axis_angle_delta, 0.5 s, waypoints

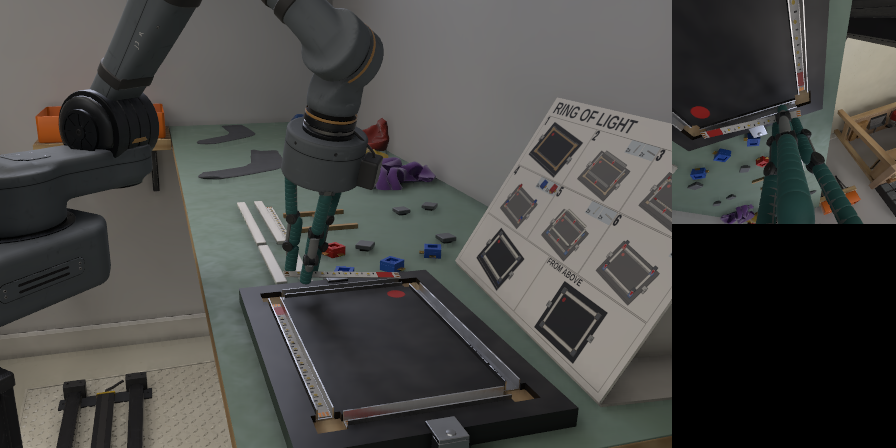R 277 -300 60, 10 25 -96, -96 27 -3, 20. Base. Camera -425 -749 381, 83 47 -30, 50 -87 0

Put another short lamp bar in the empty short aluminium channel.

position: 0.2 0.0 -0.6; rotation: -0.37 0.61 -0.70 0.7; gripper: 1.5
base: 0.0 0.0 0.0
